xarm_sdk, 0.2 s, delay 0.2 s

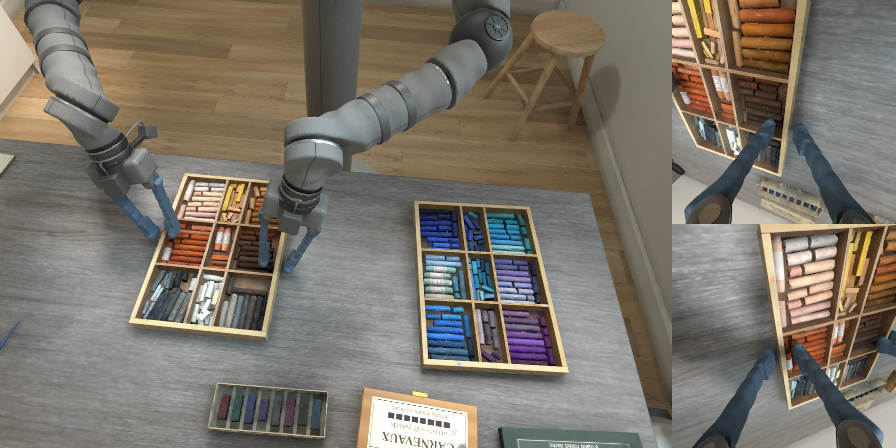R 600 -272 36, 25 25 -93, -4 97 25, 29. L 646 -46 36, 24 -26 -93, 9 96 -25, 29. Camera 999 75 720, -54 -3 -84, -8 100 2
right.set_servo_cartesian([600.0, -272.1, 36.3, 164.9, 14.8, 178.5])
right.set_gripper_position(201)
left.set_servo_cartesian([646.3, -46.2, 36.3, -165.1, 15.0, 178.4])
left.set_gripper_position(200)

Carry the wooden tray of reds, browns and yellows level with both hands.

right.set_servo_cartesian([599.8, -272.3, 30.7, 165.0, 14.9, 178.5])
right.set_gripper_position(2)
left.set_servo_cartesian([646.2, -46.4, 31.2, -165.1, 15.1, 178.4])
left.set_gripper_position(1)
